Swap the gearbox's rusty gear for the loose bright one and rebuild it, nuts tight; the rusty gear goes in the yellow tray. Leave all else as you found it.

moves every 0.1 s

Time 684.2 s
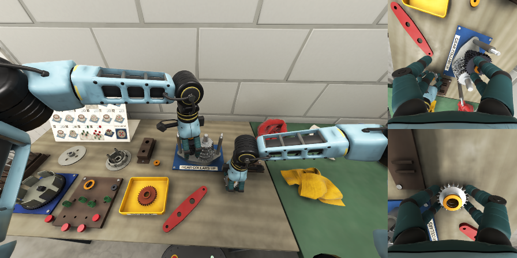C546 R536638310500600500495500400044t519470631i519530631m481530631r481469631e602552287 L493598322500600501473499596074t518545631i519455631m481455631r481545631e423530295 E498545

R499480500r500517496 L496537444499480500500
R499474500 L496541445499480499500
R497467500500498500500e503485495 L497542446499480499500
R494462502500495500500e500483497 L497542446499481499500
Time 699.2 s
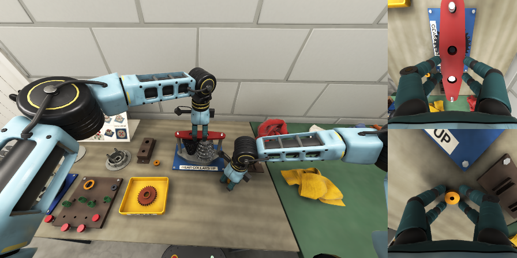C546 R537641310500600500578500563023t519481631i519520631m481520631r481480631e602555287 L504602343501600500506500600037t518526630i519473631m481473631r481526631e439541300 E498545

hold
L499500498
hold
hold
Lt500492499i501513497m501513497r501487497
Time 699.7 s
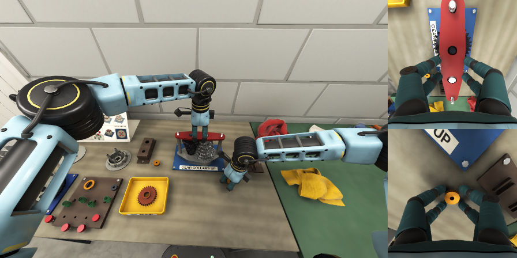C546 R537641310500600500578500563023t519481631i519520631m481520631r481480631e602555287 L504603343501600500506500600037t518526630i519473631m481473631r481526631e439540300 E498545

L499499499t500501500i500500501m500499500r500499500
L499498499t500502500i500498500m500498500r500502500
L499496499t500503500i500496500m500496500r500503500
L499488499
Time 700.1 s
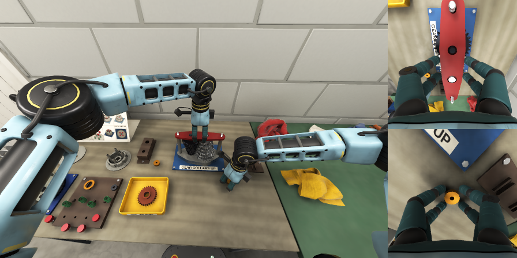C546 R537641310500600500578500563023t519481631i519520631m481520631r481480631e602555287 L504603343501600500506500600044t518529631i519470631m481470631r481529631e439540300 E498545

L496480498500499499500r500502500
L486476496500494500500t500502500r500502500
L474477493500488500500
L462484492500482500500
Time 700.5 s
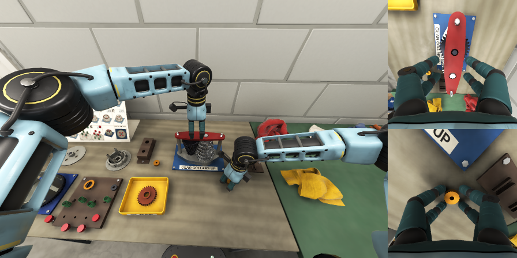C546 R536641310500600500578500563023t519481631i519520631m481520631r481480631e602555287 L499595342501600501498499600047t518531631i519468631m481469631r481531631e435537299 E498545

L454491491500479500500t501501500r500501500
L451497490500477500500
L451499489499477500500
L451500489499477501500
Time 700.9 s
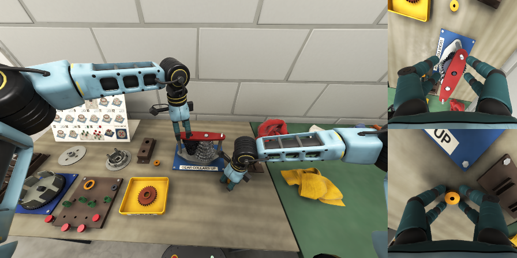C546 R537641310500600500578500563023t519481631i519520631m481520631r481480631e603555287 L483594340502600501473499596047t519532631i519468631m481469631r481532631e421533296 E498545

L451501489499477501500
L454505490499476501500
L458510491499476501500
L463519492499476500500e475503488
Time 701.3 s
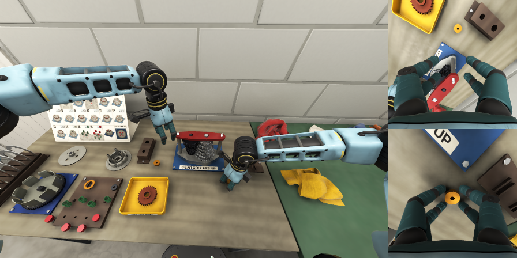C546 R537641310500600500578500563023t519481631i519520631m481520631r481480631e603555287 L469596337501600501448500585047t519532631i519468631m481469631r481532631e408533291 E498545

R500500499 L469527493499477500500
L474534494500477501500
L478540494500477501500
L481543495500477501500
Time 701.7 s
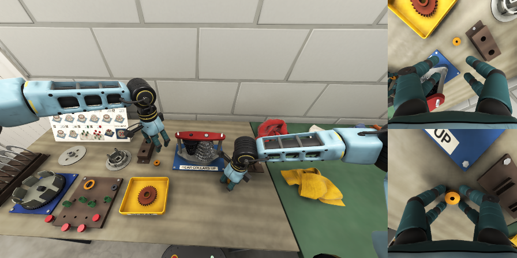C546 R537641310500600500578500563023t519481631i519520631m481520631r481480631e603555287 L460608336500600501427500568047t519532631i519468631m481469631r481532631e402535288 E498545

L481545495500477500500
L482545495500478500500
L483544495500479500500
L487538496500484500500
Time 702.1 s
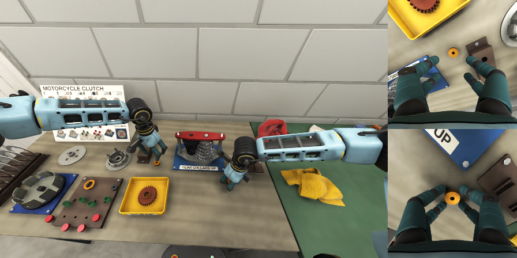C546 R537641310500600500578500563023t519481631i519520631m481520631r481480631e603555287 L454623334500600500412500548047t519532631i519468631m481469631r481532631e399541288 E498545

L492531497500490500500
L496519498
L499510499500498500500
hold
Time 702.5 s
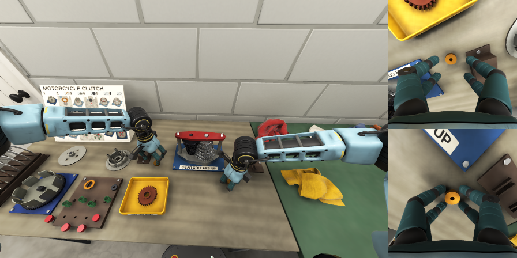C546 R537641310500600500578500563023t519481631i519520631m481520631r481480631e603555287 L452630334500600500409500542047t519532631i519468631m481469631r481532631e398544289 E498545

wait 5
L501499499
hold
hold
hold
Lt500494500i500506500m500506500r500494500
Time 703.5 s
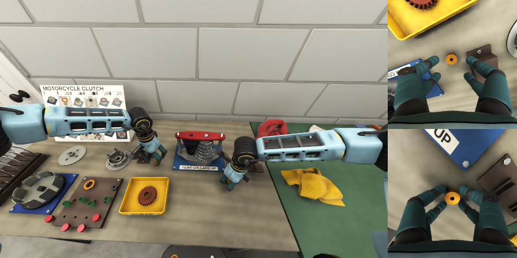C546 R537641310500600500578500563023t519481631i519520631m481520631r481480631e603555287 L453630334500600500409500542047t519532631i519468631m481469631r481532631e398544289 E498545

Lt500498500i500502500m500502500r500498500
Lt500493499i500511498m500510498r500489498
Lt500495500i500505500m500505500r500495500
Li500505500r500496500
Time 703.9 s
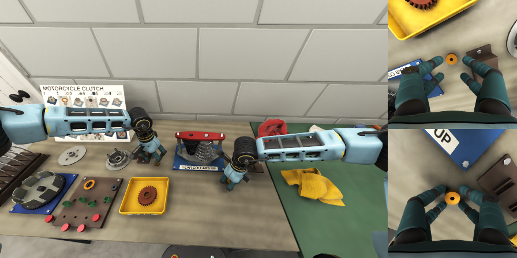C546 R537641310500600500578500563023t519481631i519520631m481520631r481480631e603555287 L453630334500600500409500542033t519525630i519476630m481476630r481524630e398544289 E498545

Lt500496501i500503501m500503501r500497501
Lt500496501i500504501m500504501r500496501
Lt500496499i500507498m500507498r500493498
Lt500489496i500517494m500517494r500483494
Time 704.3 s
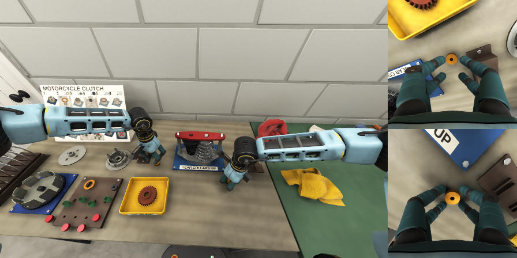C546 R537641310500600500578500563023t519481631i519520631m481520631r481480631e603555287 L453630334500600500409500542022t519520631i519481630m481481630r481519630e398544289 E498545

Lt500499500i500500501m500501500r500499500
L500501498i500496502m500496502r500504502
L501507498
L502514498
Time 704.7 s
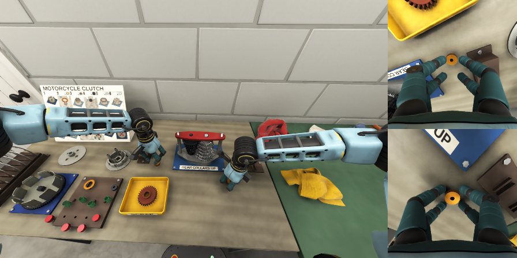C546 R537641310500600500578500563023t519481631i519520631m481520631r481480631e603555287 L453631334500600500409500542022t519519631i519481631m481481631r481519631e398545289 E498545

L503521498e508506507
L502523498
L501523499
L501519499
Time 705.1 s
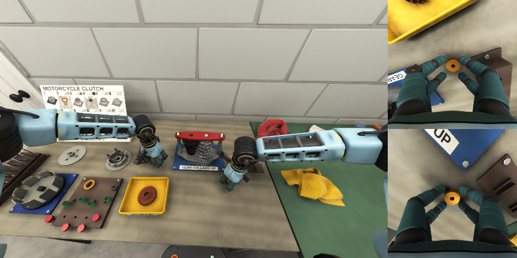C546 R537641310500600500578500563023t519481631i519520631m481520631r481480631e603555287 L454639334500600500409500542023t519520631i519481631m481480631r481520631e401547291 E498545

L500513499
hold
hold
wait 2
Rt500506500i500495500m500496500r500505500 Lt500495500i500505500m500505500r500495500
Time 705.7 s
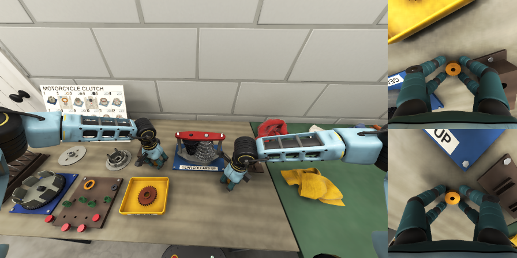C546 R537641310500600500578500563023t519481631i519520631m481520631r481480631e603555287 L454641334500600500409500542023t519520631i519481631m481480631r481520631e401549292 E498545

hold
Rt500506500i500495500m500496500r500505500 Lt500495500i500506500m500505500r500495500
Rt500506500i500495500m500496500r500505500 Lt500495500i500506500m500505500r500495500
Rt500506500i500495500m500496500r500505500 Lt500495500i500506500m500505500r500495500
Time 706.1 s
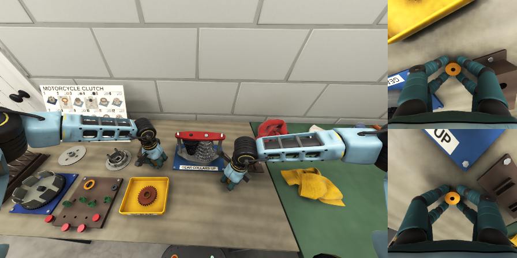C546 R537641310500600500578500563011t519488631i519514631m481516631r481485631e603555287 L454641334500600500409500542011t519514631i519486631m481485631r481515631e401549292 E498545

Rt500506500i500495500m500496500r500505500 Lt500495500i500506500m500505500r500495500
Rt500506500i500495500m500496500r500505500 Lt500495500i500506500m500505500r500494500
Ri500494500m500498500r500505500 Lt500498499i500503499m500502499r500497499
Rt499502499i500497499m500498499r500503499 Lt500496498i500507497m500507497r500493497
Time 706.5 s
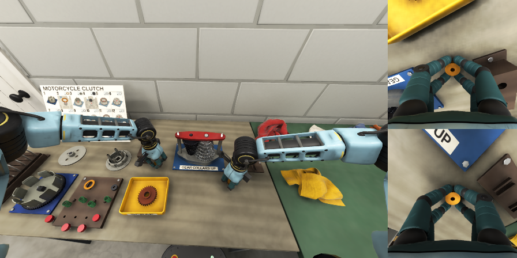C546 R537641310500600500578500563001t519494632i519510632m481513631r481490632e603555287 L454641334500600500409500542003t519509631i519491632m481489632r481511632e401549292 E498545

Rt499505497i500493496m500493497r500507497 Lt500494496i500511494m500511494r500489494
Rt500508495i500488494m500488495r500511494 Lt500493497i500512494m500513494r500487494
Ri500487494m500487495r500512494 Lm500511495
Rt500507497i500489495m500490496r500510495 Lr500489495
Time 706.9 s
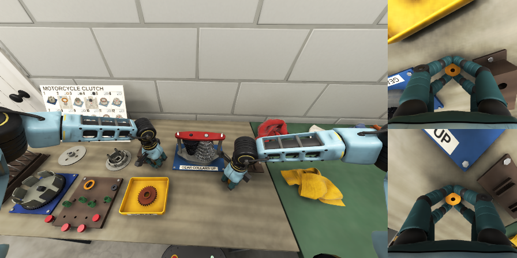C546 R537641310500600500578500563000t519496630i519509631m481510630r481492630e603555287 L454641334500600500409500542000t519507630i519493630m481492630r481509630e401549292 E498545

Rt499505498i500491496m500493497r500507497
hold
hold
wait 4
R500496499 L500496499
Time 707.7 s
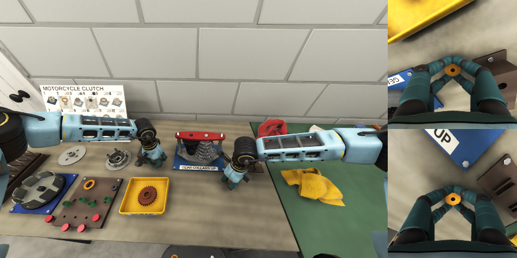C546 R537641310500600500578500563000t519495630i519509631m481510630r481492630e603555287 L454641334500600500409500542000t519507630i519493630m481493630r481509630e401549292 E498545

R500489499 L500489499
R500482499 L500483499
R500478499 L500479499
R499474499500499500500 L500475498
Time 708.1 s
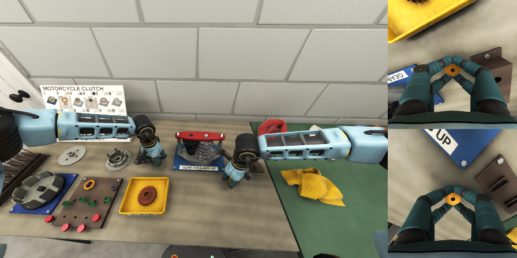C546 R537637310500600500578500563000t519495630i519509631m481510630r481492630e604553286 L454637334500600500409500542000t519507630i519493630m481493630r481509630e400547291 E498545

R499470501500497500500 L501471499500499500500
R498465503500493500500t500506497i500490495m500491496r500509496 L502466500500496500500
R498460505500487500500t500507497i500488495m500489496r500511496e501483496 L503460500500493500500
R497458507500482500500i500488494m500489495r500511495e498482498 L505454501500488500500
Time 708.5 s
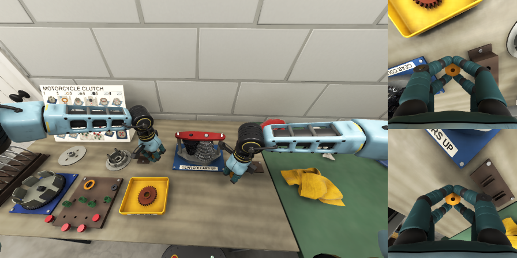C546 R536626311500600500573500568000t519495630i519509631m481510630r481492630e605549284 L454626334500600500408500538000t519507630i519493630m481493630r481509630e399542289 E498545

R496460509500479500500e497483499 L508448502500484500500
R496463510500477500500e495486501 L510445503500480500500
R496466511500477500500 L512444503500478500500
R496466511500476500500 L515447505500477500500
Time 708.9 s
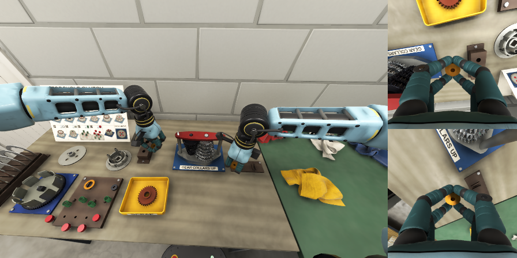C546 R535613315500600500554500584000t519495630i519508630m481509630r481492630e604544284 L457609335500600501402500518000t519507630i519493630m481493630r481509630e400535287 E498545

R496467511500476500500 L520451507500477500500
R495467512500476500500 L528460510500477500500
R495468513500476500500 L537470513499477500500
R495470515500476500500 L544479516500477500500
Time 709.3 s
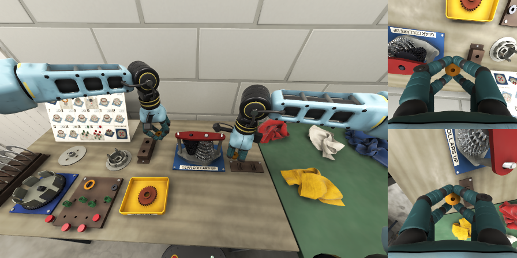C546 R534602319500600500528500596000t519495630i519508630m481509630r481492630e602541285 L466594339500600500400500492000t519507630i519493630m481493630r481509630e408529289 E498545

R494474517500476500500 L548487518500477500500
R492479521500477500500 L542497516501481499500
R491483525500477500500 L529508511501487499500
R489487527500477500500e480495514 L515513505
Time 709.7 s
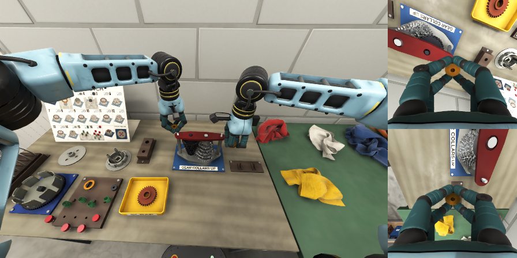C546 R531594326500600500501500600000t519495630i519508630m481509630r481492630e597539288 L480592344500600500405500469000t519507630i519493630m481493630r481509630e421529294 E498545

R488489529501476500500e478495514 L504511501
R488492530501476500500 Le504500501
R488494531501476500500
R490501527501479500500
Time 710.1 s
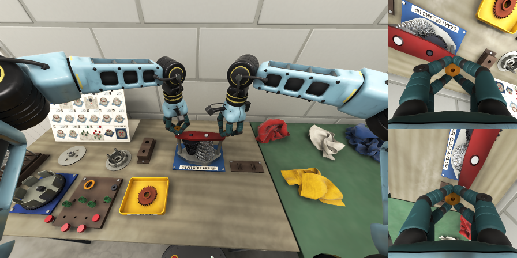C546 R528591336500600499474501597000t519495630i519508630m481509630r481492630e591538292 L481595344500600500406500467000t519507630i519493630m481493630r481509630e423529295 E498545

R493510519501485500500
R496515511501491500500
hold
hold
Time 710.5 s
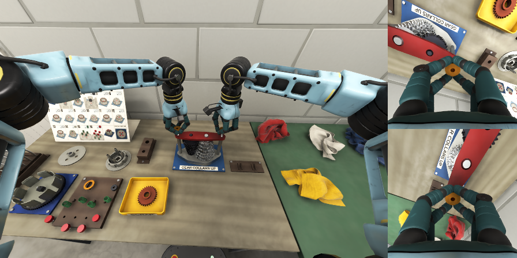C546 R526595342500600500461500592000t519495630i519508630m481509630r481492630e587540295 L481595344500600500406500467000t519507630i519493630m481493630r481509630e423529294 E498545

hold
hold
hold
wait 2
R500502498 L500501499
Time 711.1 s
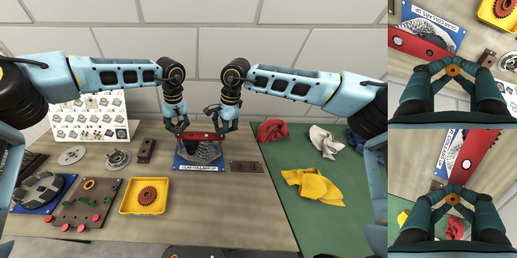C546 R526595342500600500460500592000t519495630i519508630m481509630r481492630e587540295 L481595344500600500406500467000t519507630i519493630m481493630r481509630e423529294 E498545

R500505498 L500503499
R501507498 L500505499
R500507498 L500506499
R500506498 L500506498
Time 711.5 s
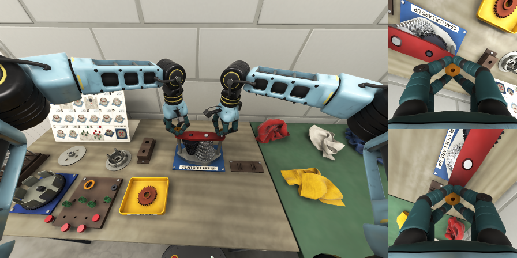C546 R526597342500600500460500592000t519495630i519508630m481509630r481492630e588541295 L481597344500600500406500467000t519507630i519493630m481493630r481509630e423529295 E498545

R500505498 L499506498
R500506499 L499507498
R499507500500504500500 L499508499500503500500
R499506500500522500500 L499506499500522500500
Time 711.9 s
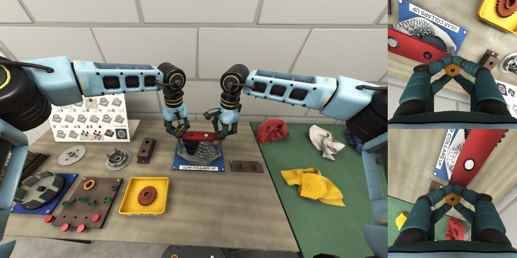C546 R526600342500600500461500592000t519495630i519508630m481509630r481492630e588542295 L481599344500600500405500468000t519507630i519493630m481493629r481509630e423530295 E498545

R499503500500542500500 L499503499500545500500
R499503500500558500500 L499501499500562500500
R499502500500565500500i500489495e497494500 L499501499500569501500
R500502499500568500500 L499501499500571501500
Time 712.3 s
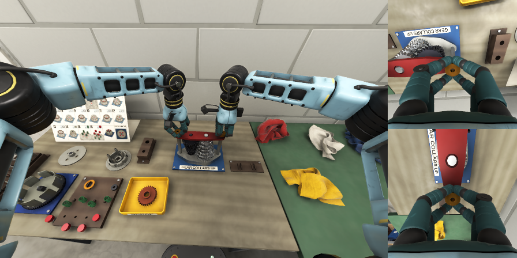C546 R526600342500600500515500599000t520495630i519508630m481509629r481493630e587541296 L481600345500600500403500526000t519506630i519493630m481493629r481509630e422533297 E498545

R500502499500568500500 L499501499500571501500
R500502499500568500500 L499501499500571500500
R500502499500568500500e497493499 L499501499500571500500t499494498i500512495m500510496r500488495
R500502499500568500500 L499501499500572500500
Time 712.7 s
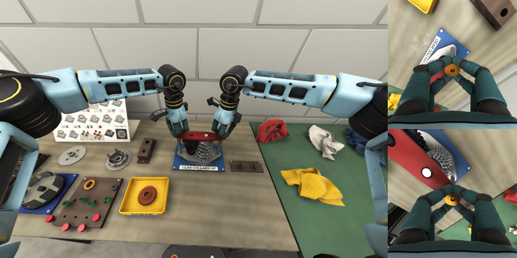C546 R526600342500600500580500560000t520495630i519508630m481509629r481493630e587539295 L481600345500600500453500588000t519506630i519493630m481493629r481509630e421537298 E498545

R500502499500568500500 L499501499500572500500
R500502499500568500500 L500501499500572500500
R500502499500568500500e496492499 L500501500500572500500
R500502499500568500500 L500501499500572500500
